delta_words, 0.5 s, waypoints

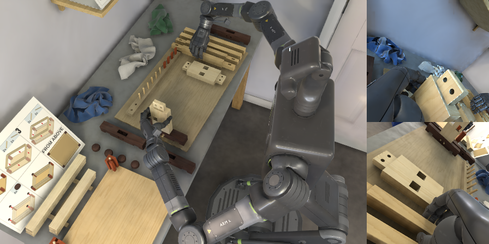R 58 1179 1196, 0 100 0, -49 0 -87, 23, tips 15 28 124, 21 66 125, 4 66 125, -12 67 122, -28 69 109. L -127 1065 749, 47 27 84, 87 1 -49, 74, tips 16 -3 124, 21 -92 125, 5 -92 125, -12 -92 122, -28 -90 109. Base. Camera 1223, -3 83 55, 100 3 0

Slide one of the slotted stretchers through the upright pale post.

R right 0 tipaway 0 close 21t500511498i499493499m500494500r500490500l500490500 L right 1 down 5 tipaway 0 close 15t496467496i499519500m499510499r500504500 B500500500
